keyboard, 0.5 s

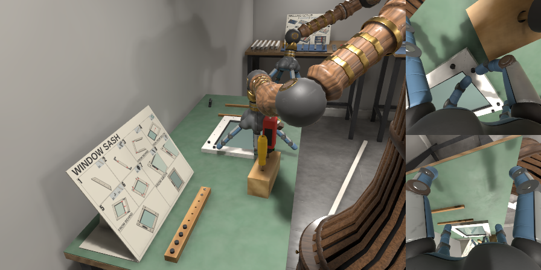R 401 574 1580, -19 94 -29, 21 -25 -95, 195, tips 0 -109 179, 110 0 179, 0 110 179, -110 0 179. L 174 620 1039, 0 100 0, -12 0 -99, 19, tips 0 20 163, 146 0 158, 0 -19 162, -146 0 158. Base. Camera 653, -3 46 89, 100 6 0

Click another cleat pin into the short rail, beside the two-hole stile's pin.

L> f12
